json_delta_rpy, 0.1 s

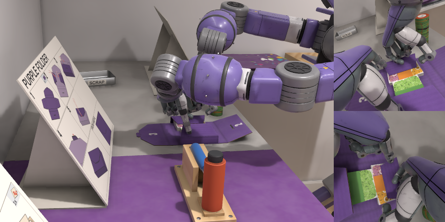R 539 -36 32, -30 30 -91, 65 -63 -42, 30, tips 16 16 107, 16 78 108, 6 44 75, -10 40 66. L 604 6 43, -30 -10 -95, -10 99 -8, 71, tips 18 12 123, 15 -106 124, 6 -43 74, -10 -40 66. Base. Camera 827 1100 481, -15 -93 -35, -99 15 3

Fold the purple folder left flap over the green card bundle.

{"right": {"grip": 0.32}, "left": {"position": {"x": 0.5, "y": -1.3, "z": -2.3}, "rotation": {"roll": 0.6, "pitch": -0.1, "yaw": -0.7}, "grip": 0.69}}
